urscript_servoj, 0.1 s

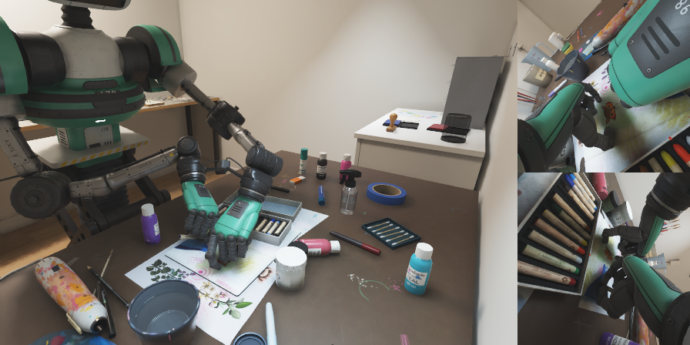R joints 24 0 -52 97 -31 -105 45, 428 -21 8, -8 -40 -91, 98 -19 0, 0, tips 17 37 106, 19 53 108, 6 45 63, -11 43 56, -22 42 51. L joints 57 15 -57 65 78 -67 -59, 531 -23 6, 1 -2 -100, 1 100 -2, 36, tips 14 -12 112, 15 -83 114, 6 -44 74, -10 -40 66, -22 -39 60. Torso joints 233. Base. Camera 863 -397 406, -53 76 -37, 82 57 0
servoj([0.4227, -0.0017, -0.9097, 1.6927, -0.5491, -1.8332, 0.7775]) # right
rq_move(255) # right
set_thumb([0.017, 0.037, 0.106]) # right
set_index([0.019, 0.053, 0.108]) # right
set_middle([0.006, 0.045, 0.063]) # right
set_ring([-0.011, 0.043, 0.056]) # right
set_little([-0.022, 0.042, 0.051]) # right
servoj([0.9995, 0.2642, -0.9948, 1.1416, 1.3672, -1.1638, -1.0252]) # left
rq_move(159) # left
set_thumb([0.014, -0.012, 0.112]) # left
set_index([0.015, -0.083, 0.114]) # left
set_middle([0.006, -0.044, 0.074]) # left
set_ring([-0.010, -0.040, 0.066]) # left
set_little([-0.022, -0.039, 0.060]) # left
set_torso([0.233])
set_base([0.000, 0.000, 0.0000])

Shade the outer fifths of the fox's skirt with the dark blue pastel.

servoj([0.4257, -0.0027, -0.9068, 1.6887, -0.5465, -1.8310, 0.7756]) # right
rq_move(254) # right
set_thumb([0.019, 0.054, 0.096]) # right
set_index([0.023, 0.036, 0.094]) # right
servoj([0.9940, 0.2544, -1.0024, 1.1126, 1.3631, -1.1588, -1.0428]) # left
rq_move(155) # left
set_thumb([0.014, -0.013, 0.113]) # left
set_index([0.015, -0.086, 0.116]) # left
set_base([0.000, 0.000, -0.0001])
